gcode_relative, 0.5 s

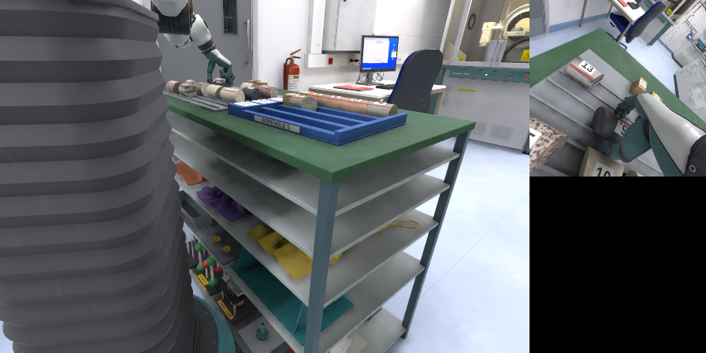R 635 -262 924, -5 8 -100, 49 -87 -9, 57, tips 15 11 125, 24 83 126, 7 83 125, -10 40 66, -22 39 60. Base. Camera -589 -286 1060, 90 -12 -41, -13 -99 1

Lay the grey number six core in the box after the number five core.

G91 G1 X-0.7 Y0.2 Z-1.4 A0.0 B0.0 C0.0 S47.8
M100 (thumb) 0.4 5.2 0.0
M100 (index) 0.0 -5.2 0.0
M100 (middle) 0.0 -5.2 0.0
